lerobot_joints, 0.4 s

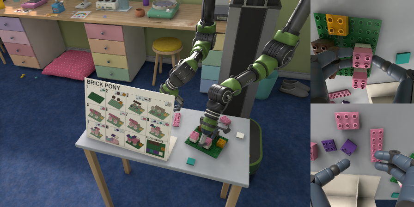R joints 7 -11 107 -39 -86 -104, 400 -330 67, 0 0 -100, -10 99 0, 43, tips 0 -31 130, 12 30 131, -12 30 131. L joints -39 20 65 -16 -49 -154, 540 -120 38, -1 0 -100, 94 -33 -1, 30, tips 0 24 129, 12 -23 130, -12 -24 130. Torso joints 643. Base. Camera 1244 -96 848, -72 -26 -65, -30 95 -5
{"right_j1.pos": 6.9, "right_j2.pos": -10.7, "right_j3.pos": 107.1, "right_j4.pos": -38.9, "right_j5.pos": -86.5, "right_j6.pos": -103.9, "right_grip.pos": 34, "right_thumb_x.pos": 0.0, "right_thumb_y.pos": -30.5, "right_thumb_z.pos": 129.7, "right_index_x.pos": 11.5, "right_index_y.pos": 29.6, "right_index_z.pos": 130.7, "right_middle_x.pos": -11.5, "right_middle_y.pos": 29.8, "right_middle_z.pos": 130.7, "left_j1.pos": -38.9, "left_j2.pos": 20.5, "left_j3.pos": 64.9, "left_j4.pos": -16.5, "left_j5.pos": -48.6, "left_j6.pos": -153.6, "left_grip.pos": 24, "left_thumb_x.pos": 0.0, "left_thumb_y.pos": 23.9, "left_thumb_z.pos": 128.9, "left_index_x.pos": 11.5, "left_index_y.pos": -23.5, "left_index_z.pos": 129.9, "left_middle_x.pos": -11.5, "left_middle_y.pos": -23.5, "left_middle_z.pos": 130.2, "t1.pos": 643.4, "forward.pos": 0.0, "left.pos": 0.0, "turn_left.pos": 0.0}

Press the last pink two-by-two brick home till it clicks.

{"right_j1.pos": 6.9, "right_j2.pos": -10.7, "right_j3.pos": 107.2, "right_j4.pos": -38.9, "right_j5.pos": -86.5, "right_j6.pos": -103.9, "right_grip.pos": 34, "right_thumb_x.pos": 0.0, "right_thumb_y.pos": -30.6, "right_thumb_z.pos": 129.6, "right_index_x.pos": 11.5, "right_index_y.pos": 29.3, "right_index_z.pos": 130.8, "right_middle_x.pos": -11.5, "right_middle_y.pos": 29.9, "right_middle_z.pos": 130.6, "left_j1.pos": -38.9, "left_j2.pos": 19.8, "left_j3.pos": 69.8, "left_j4.pos": -15.5, "left_j5.pos": -52.7, "left_j6.pos": -155.2, "left_grip.pos": 18, "left_thumb_x.pos": 0.0, "left_thumb_y.pos": 18.0, "left_thumb_z.pos": 126.9, "left_index_x.pos": 11.5, "left_index_y.pos": -19.8, "left_index_z.pos": 129.1, "left_middle_x.pos": -11.5, "left_middle_y.pos": -19.7, "left_middle_z.pos": 129.2, "t1.pos": 643.5, "forward.pos": 0.1, "left.pos": 0.0, "turn_left.pos": 0.0}
